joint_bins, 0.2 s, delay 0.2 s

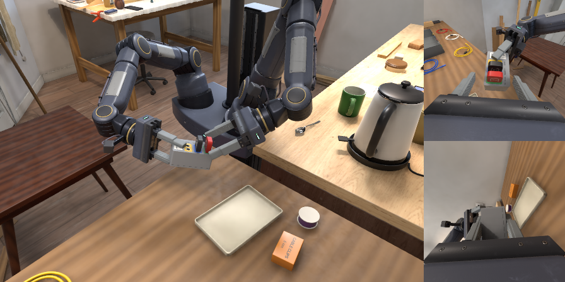R joints -26 73 14 46 57 65 155, 498 313 165, -34 93 -13, 24 -5 -97, 45. L joints 42 -2 -3 111 60 62 -122, 430 363 189, 76 -50 -43, -59 -80 -10, 80. Torso joints 463. Camera 841 798 641, -55 -59 -60, -73 68 0

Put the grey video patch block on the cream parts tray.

128 128 128 128 128 128 128 81 120 131 137 129 114 107 145 185 128
